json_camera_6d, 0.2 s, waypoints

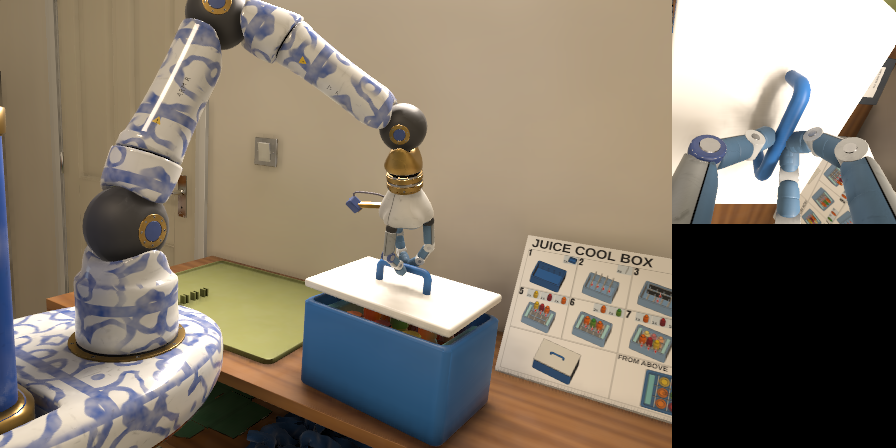R 127 71 929, 9 88 46, 71 -38 59, 7, tips 0 -17 146, 9 5 142, -1 7 145. Base. Camera 493, 6 -98 -20
{"arm": {"position": [0.127, 0.071, 0.929], "rotation": [-0.699, -0.274, 0.661, 0.710, -0.383, 0.591], "gripper": 0.007, "thumb": [0.000, -0.017, 0.146], "index": [0.009, 0.005, 0.142], "middle": [-0.001, 0.007, 0.145]}, "base": [0.000, 0.000, 0.000]}

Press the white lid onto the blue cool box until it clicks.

{"arm": {"position": [0.131, 0.081, 0.927], "rotation": [-0.695, -0.272, 0.666, 0.712, -0.388, 0.585], "gripper": 0.019, "thumb": [0.000, 0.008, 0.131], "index": [-0.014, -0.008, 0.125], "middle": [0.023, -0.015, 0.119]}, "base": [0.000, 0.000, 0.000]}
